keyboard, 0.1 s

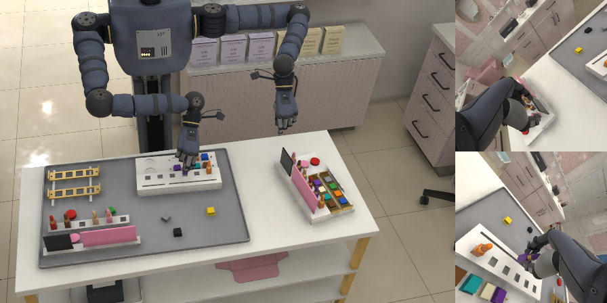R -79 1352 1272, -27 95 -13, 17 -9 -98, 13, tips 15 33 124, 24 60 126, 6 62 125, -10 43 56, -22 42 51. L 243 1270 1393, 0 100 0, -12 0 99, 21, tips 15 -22 124, 15 -72 125, 6 -44 74, -10 -40 66, -21 -39 60. Base. Camera 1468, 3 71 70, 100 -5 0

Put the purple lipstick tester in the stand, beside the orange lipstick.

R> d11 f1 w9 x13
